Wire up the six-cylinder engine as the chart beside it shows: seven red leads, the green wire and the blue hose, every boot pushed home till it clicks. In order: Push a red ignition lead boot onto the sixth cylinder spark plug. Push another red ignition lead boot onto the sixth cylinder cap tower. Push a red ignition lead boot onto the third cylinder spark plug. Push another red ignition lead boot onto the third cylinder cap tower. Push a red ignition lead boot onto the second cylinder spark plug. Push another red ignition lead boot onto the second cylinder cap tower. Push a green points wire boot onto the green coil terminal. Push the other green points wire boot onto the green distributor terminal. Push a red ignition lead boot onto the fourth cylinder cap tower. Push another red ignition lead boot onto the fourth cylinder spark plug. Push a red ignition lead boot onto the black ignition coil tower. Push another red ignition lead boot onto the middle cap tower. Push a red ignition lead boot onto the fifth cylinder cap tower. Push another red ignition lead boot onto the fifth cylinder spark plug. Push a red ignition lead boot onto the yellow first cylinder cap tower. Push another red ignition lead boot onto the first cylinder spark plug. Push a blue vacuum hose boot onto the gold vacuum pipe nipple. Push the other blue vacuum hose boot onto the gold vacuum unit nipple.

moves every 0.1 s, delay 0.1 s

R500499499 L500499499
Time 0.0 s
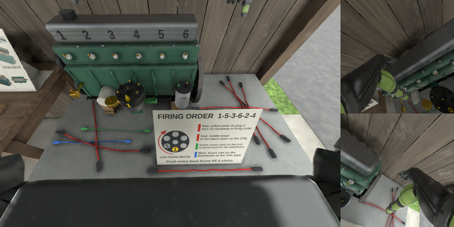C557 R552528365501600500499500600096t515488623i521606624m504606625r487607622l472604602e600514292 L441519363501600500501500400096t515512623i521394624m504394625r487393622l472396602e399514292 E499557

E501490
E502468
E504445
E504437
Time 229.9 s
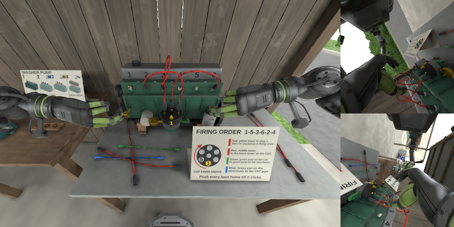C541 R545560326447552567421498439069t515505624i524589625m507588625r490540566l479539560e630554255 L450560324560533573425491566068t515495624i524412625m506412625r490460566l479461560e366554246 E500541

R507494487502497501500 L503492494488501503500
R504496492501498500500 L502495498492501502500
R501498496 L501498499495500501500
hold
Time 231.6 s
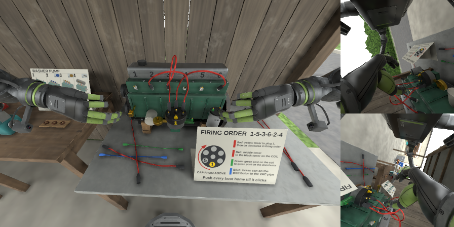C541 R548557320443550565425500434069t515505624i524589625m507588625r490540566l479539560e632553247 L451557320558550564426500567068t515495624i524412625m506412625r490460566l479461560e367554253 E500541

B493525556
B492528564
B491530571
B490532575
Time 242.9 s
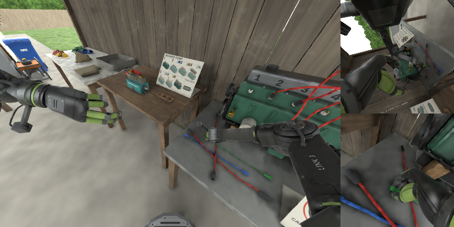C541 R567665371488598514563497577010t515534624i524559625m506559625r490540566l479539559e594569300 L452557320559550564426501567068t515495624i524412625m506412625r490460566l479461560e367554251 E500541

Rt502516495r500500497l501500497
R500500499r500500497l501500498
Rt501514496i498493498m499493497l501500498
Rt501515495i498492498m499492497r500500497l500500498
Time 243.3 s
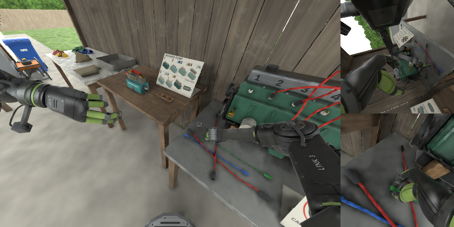C541 R567665371488598514563497577009t515535624i524558625m507559625r490540561l479539555e594569300 L452557320559550564426501567068t515495624i524412625m506412625r490460566l479461560e367554251 E500541

Rl500500498
Rt502515495r500501497l500500498
Rl500501498
hold
Rr500501499l500501499 Lt500499500i500501500m500501500
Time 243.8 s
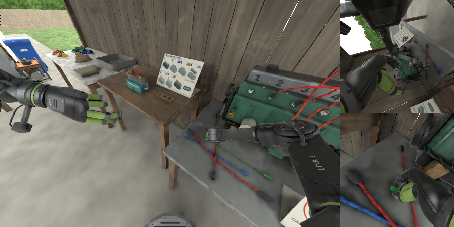C541 R567665371488598514563496577009t515535624i524558626m506559625r490541558l479540552e594569300 L452557320559550564426501567068t515495624i524412625m506412625r490460566l479461560e367554251 E500541

R501495498500498501500t502518494i498491497m499492496l500501499 L502501499501501500500t500488500i500512500m500512500
R501486497501495503500m499491496r499501499 L504503499502504500500
R502478497501491506500t502515495i499492497m500492497r499501499l500501499 L507508499503505501500t500489500i500512500m500512500
R501475494501487509500t502512496i499494498m500494498e529488482 L511513499503505501500t500490500i500505500m500507500
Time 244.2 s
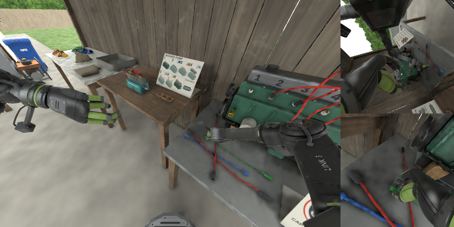C541 R567661370484598514559498580009t515535624i523558626m506559625r490542557l478541551e597567298 L453558320561549563429499570047t515485625i524423625m506422626r490460566l479461560e367554251 E500541

R501473492502485511500t502513495i499493497m500493497r500501499e531490478 L515518498503505501500t500492500i500505500m500506500
R500473490502484512500r500501499e527487479 L518522499503505501500t500497500i500505500m500505500
R498473490503485512500t502516495e522482481 L520525499503505500500t500501500i500501500m500501500
R497473488503486513500t502518494i498492497m499492496 L522529499502504500500t500495499i499503500m500504499r500500499l500500499
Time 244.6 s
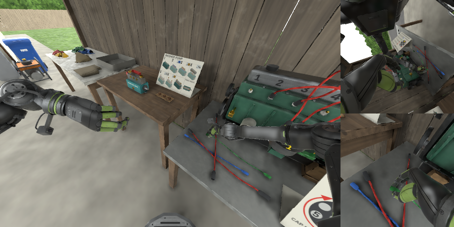C541 R566650367466593511540503592009t515534624i524558625m506559625r490543556l478542551e608561290 L459567320565547560434495575032t515477625i524430625m506430626r490460566l479461560e368556255 E500541

R495472487504486513500m499491496 L523531500502503500500t500499500i500501500m500501500r500499500
R493472486505487514500t502516494m500492496 L525532499502503500500t500493499i499504499m500504499r500499499
R491471485505488514500t502514496i499493498m500493497 L527534499t500501500i500501500m500499500r500500501l501500500
R490470484505489514500t503516494i499492497m500492496 L529536499501502501500t500501500i500499500
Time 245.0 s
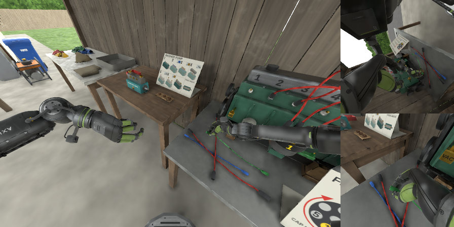C541 R562638361447584508520503598009t515535624i523558625m506559625r490543556l478542551e616555282 L470581320568545558438493578026t515473624i523432625m506433625r490459565l478461559e370561261 E500541

R488470484507490515500t503518494i498491497m499491496 L529538500
R485470484508491516500 L530539500501500500500i500499500
R482470483508493515500 L531539500
R479468482509494515500t502515495i499492497m500493496 L531539500500498500500
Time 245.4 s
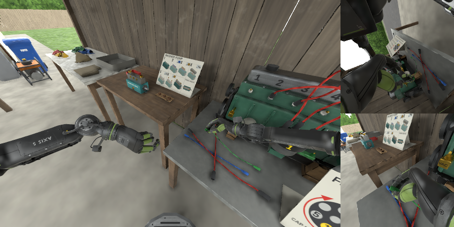C541 R556624355428569508506495600009t515535624i523558625m506559625r490543556l478542551e622552274 L483598321568545558439492579030t515475624i524431625m506431625r490460566l479461559e375568270 E500541

R478468482511495515500t502516494m500492496 L530539501499497500500e519517522
R476469483512496515500t502517494i499491497 L530538501498497500500e520516522
R476471485513497514500t502518494m500491496 L528536501498496500500
R477473486513498512500 L526533502498496500500
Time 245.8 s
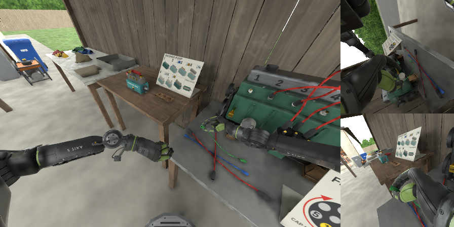C541 R545610348415551513502479598009t515535624i524558625m506559625r490543556l478542551e626562264 L496616321566546559436494577030t515475624i523431625m506431625r490460566l479461559e383577280 E500541

R477473487514499511500m499491496 L524530502498495499500
R475474487515500511500t502516494i498492497m499492496 L523529502498495499500
R474475488516501510500t502517494m499491496 L523528502498495500500
R475476489517502509500t502518494i498491497 L522526503497494500500
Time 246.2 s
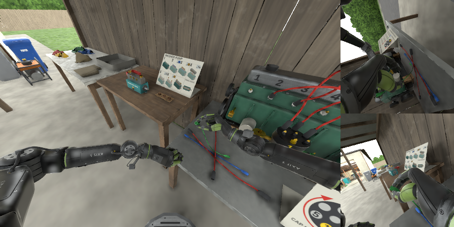C541 R535599343408533521506459591009t515535624i524558625m506559625r490543556l478542551e626575258 L507630323562547562431496572030t515475624i523431625m506431625r490460566l479461559e392584287 E500541

R476478489518503508500 L520524503497494499500
R478480491518503506500 L518521502498495499500e524493522
R479482492519503505500 L516519503498496500500e527485525
R480484492519503504500 L513516505e520501511
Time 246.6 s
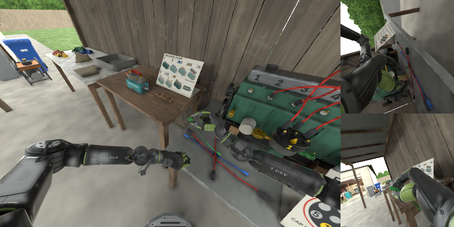C541 R525589340406517531515438577008t515535624i524558626m506559625r490543556l478542551e622587257 L516640324558549565425500566030t515475624i523431625m506431625r490460566l479461559e403584295 E500541

R483486494519503504500 L512515505e511523495
R486489495518503502500 L509513504e508529489
R490492496517503501500 L508508504e507524490
R495495497515503501500 L506505504e506516493
